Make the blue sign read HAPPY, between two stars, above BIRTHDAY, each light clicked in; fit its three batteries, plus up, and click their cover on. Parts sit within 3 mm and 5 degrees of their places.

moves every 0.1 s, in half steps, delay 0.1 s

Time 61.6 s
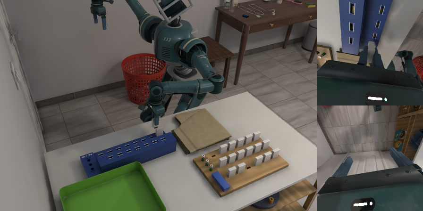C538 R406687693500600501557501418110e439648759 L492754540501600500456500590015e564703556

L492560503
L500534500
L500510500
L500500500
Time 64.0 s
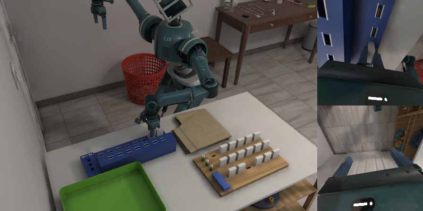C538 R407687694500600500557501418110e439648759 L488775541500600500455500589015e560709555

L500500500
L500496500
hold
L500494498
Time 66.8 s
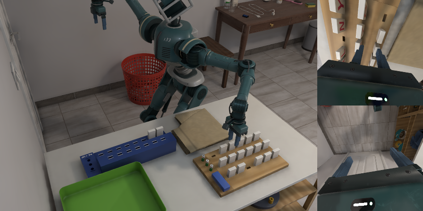C538 R406687693500600501557501418110e439648759 L592762513502600496455505589037e612700587

L599500473
L599500473e487512482
L601502472498500498500
L593504474
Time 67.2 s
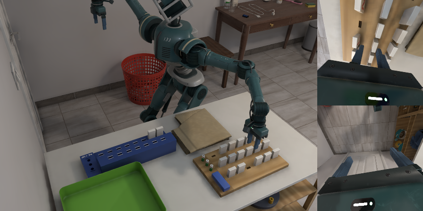C538 R406687693500600501557501418110e439648759 L615762508502600495455506589037e610701585

L570514481
L541524488
L517518493
L504506497
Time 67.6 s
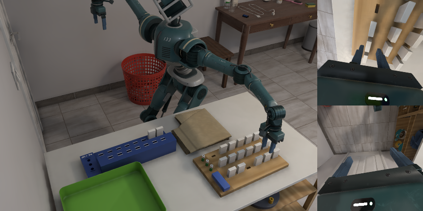C538 R406687693500600501557501418110e439648759 L630765504503600494455506589037e604703577

hold
hold
L500524498498500498500
L499546496
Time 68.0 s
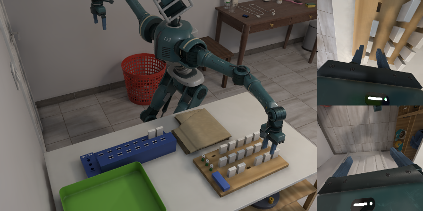C538 R406687693500600501557501418110e439648759 L630765503503600494455507589037e603703577

L499554496498500498500
L497550496496502499500
L500532498
L500510500
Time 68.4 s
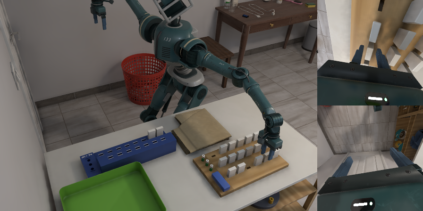C538 R406687693500600501557501418110e439648759 L630776503504600492456509589037e602706576

hold
L500498500500500500463
L500500500
hold
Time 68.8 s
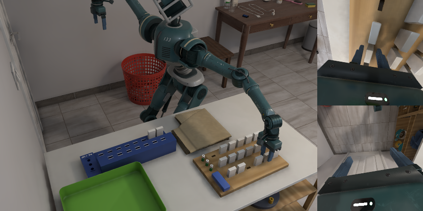C538 R406687693500600501557501418110e439648759 L630777503504600491456510589034e602706576

hold
hold
hold
L502496500
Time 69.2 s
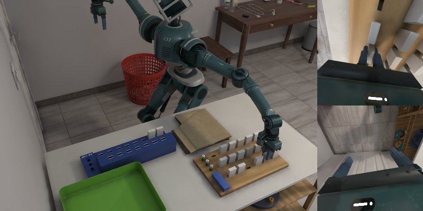C538 R406687693500600501557501418110e439648759 L630777503504600491456510589015e602706576

L502476500
L500450500
L500420500500500500500e516480514
L494402503e514480514
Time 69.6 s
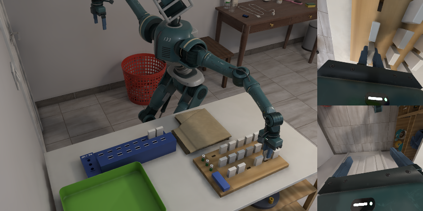C538 R406687693500600501557501418110e439648759 L630772503504600491456510589015e603704577

L473404508e519474521
L449416512
L422444518502500500500
L402474521502500502500
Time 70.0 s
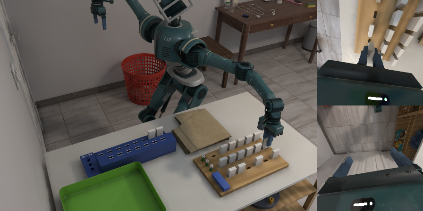C538 R406687693500600501556501417110e439648759 L625752504504600491456510589015e608699582

L394494524
L391500525505500503500e508504513
L389502525
L390502523
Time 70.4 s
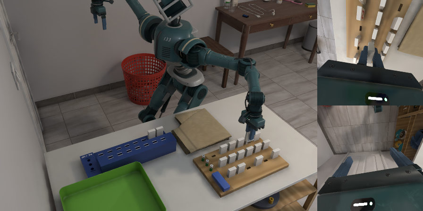C538 R406687693500600501557501418110e439648759 L603748509504600493456508590015e611697587

L394502524
L392502525502500502500
L392502525504500501500
L394500522e475510469
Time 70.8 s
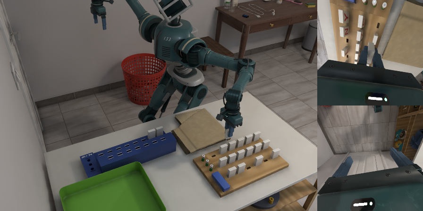C538 R406687693500600501556501417110e439647759 L579748514503600494456507590015e610697585

L392500523502500502500e471512466
L390498523e466512463
L392500525502500502500
L394500524
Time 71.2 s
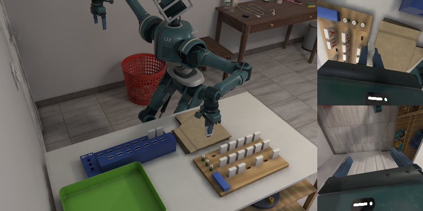C538 R406687693500600501557501418110e439648759 L555748519503600495456505590015e603699577

L394500522502500502500
L394500522502500502500
L392500525502500502500
L392500525502500502500
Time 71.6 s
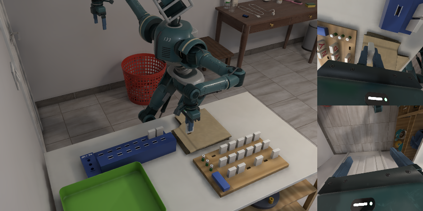C538 R406687693500600501557501418110e439648759 L532748524502600497456504590015e592701568

L394500522
L392500523502500502500
L392500523
L394500522e415504475
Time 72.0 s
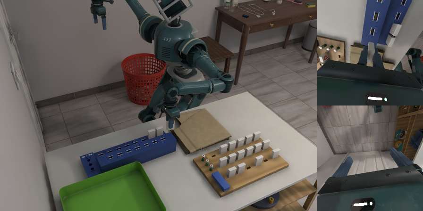C538 R406687693500600501557501418110e439648759 L508748529501600499456502590015e575704559

L396506524502500502500
L400518523
L420550518
L443576511
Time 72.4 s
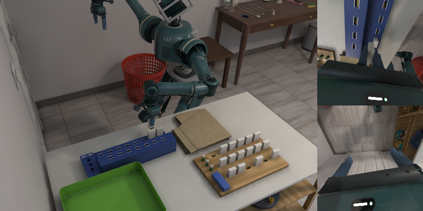C538 R406687693500600501557501418110e439648759 L485750534501600500456500590015e556706555

L470578505
L492564501
L502536500
hold
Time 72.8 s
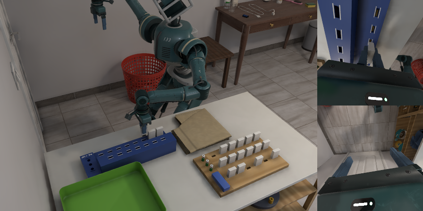C538 R406687693500600501557501418110e439648759 L477766536501600500456500590015e549711555

hold
hold
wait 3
L496510501500498500500
L494518499500498502500
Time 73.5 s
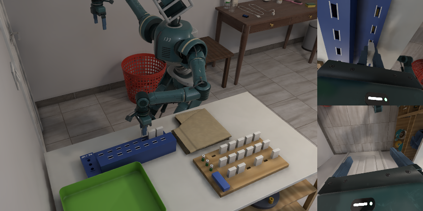C538 R406687693500600501557501418110e439648759 L477767536500600500456500590015e550712555

L496522499
L500520500
L500518500
L500516500
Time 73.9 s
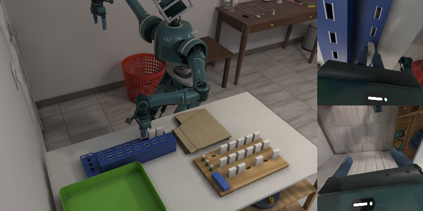C538 R406687693500600501557501418110e439648759 L477771536500600500455500589015e549713555

L500520500
L500524500
L500532500
L500536500
